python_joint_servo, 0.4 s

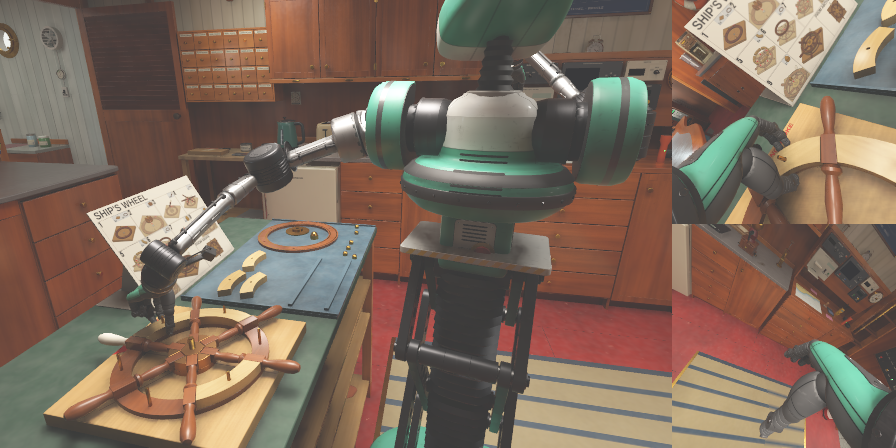R joints 91 0 -47 62 36 -101 41, 596 14 471, 0 0 -100, 100 0 0, 96, tips 15 -12 123, 21 106 124, 4 106 125, -13 107 122, -28 104 102. L joints 136 115 63 67 -43 -84 -115, -356 608 57, 1 1 -100, -31 -95 -1, 43, tips 15 -17 124, 24 -76 126, 7 -75 126, -10 -41 64, -22 -40 57. Torso joints 376. Base. Camera -876 -70 558, 85 40 -34, 42 -91 -2
right.servo_j([1.587, 0.003, -0.814, 1.075, 0.634, -1.766, 0.709])
right.gripper.move(0.096)
right.move_thumb(0.015, -0.012, 0.123)
right.move_index(0.021, 0.106, 0.124)
right.move_middle(0.004, 0.106, 0.125)
right.move_ring(-0.013, 0.107, 0.122)
right.move_little(-0.028, 0.104, 0.102)
left.servo_j([2.367, 2.003, 1.099, 1.161, -0.758, -1.471, -2.006])
left.gripper.move(0.043)
left.move_thumb(0.015, -0.017, 0.124)
left.move_index(0.024, -0.076, 0.126)
left.move_middle(0.007, -0.075, 0.126)
left.move_ring(-0.010, -0.041, 0.064)
left.move_little(-0.022, -0.040, 0.057)
torso.move(0.376)
base.move(0.000, 0.000, 0.000)

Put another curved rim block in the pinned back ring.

right.servo_j([1.587, 0.003, -0.814, 1.073, 0.634, -1.765, 0.708])
left.servo_j([2.352, 1.963, 1.087, 1.220, -0.771, -1.513, -2.001])
left.move_ring(-0.010, -0.041, 0.066)
left.move_little(-0.022, -0.039, 0.059)
